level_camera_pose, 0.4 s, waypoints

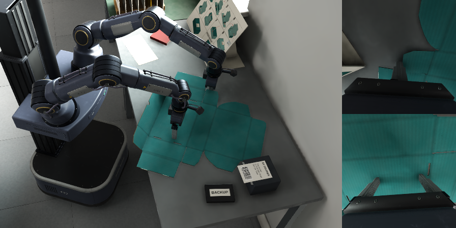R 88 1273 968, 1 100 0, -28 0 -96, 110. L 247 1260 1191, 5 98 18, -28 19 -94, 0. Base. Camera 2037, 3 78 63, 100 -4 0
R522818492501600500472500404110 L562815548505598518472519406000 B500500500

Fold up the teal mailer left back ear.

R521821492500600500473500404110 L559805543505598517472517406000
